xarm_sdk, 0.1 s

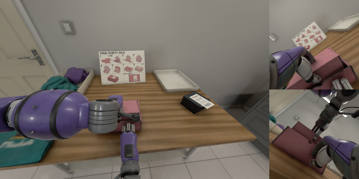R 429 -3 40, 82 -6 -57, 57 -4 82, 16, tips 15 32 125, 21 62 125, 4 63 125, -13 63 121. L 491 21 119, 24 -1 -97, -97 6 -25, 52, tips 15 -13 125, 21 -80 126, 4 -82 126, -13 -80 121. Base. Camera 191 -11 463, 80 -11 -59, -13 -99 0
right.set_servo_cartesian([429.0, -3.4, 39.7, 125.0, -0.2, 86.0])
right.set_gripper_position(140)
right.move_thumb(14.6, 31.7, 124.7)
right.move_index(20.7, 62.3, 125.0)
right.move_middle(3.8, 62.7, 125.3)
right.move_ring(-12.9, 63.3, 121.3)
left.set_servo_cartesian([491.1, 21.3, 119.2, -165.8, 0.0, -93.4])
left.set_gripper_position(462)
left.move_thumb(14.8, -13.5, 124.7)
left.move_index(21.0, -79.7, 125.8)
left.move_middle(4.0, -81.7, 126.0)
left.move_ring(-12.5, -79.8, 121.3)
base.move(0.0, 0.0, 0.0)

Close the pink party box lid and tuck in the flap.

right.set_servo_cartesian([429.1, -3.4, 39.3, 125.0, -0.2, 86.0])
right.move_index(20.7, 61.5, 125.0)
right.move_middle(3.8, 62.8, 125.3)
left.set_servo_cartesian([484.6, 22.1, 112.7, -174.8, 0.2, -93.4])
left.set_gripper_position(344)
left.move_thumb(15.8, -21.5, 123.7)
left.move_index(21.0, -77.8, 126.3)
left.move_middle(4.0, -75.7, 126.0)
left.move_ring(-12.5, -79.3, 122.0)
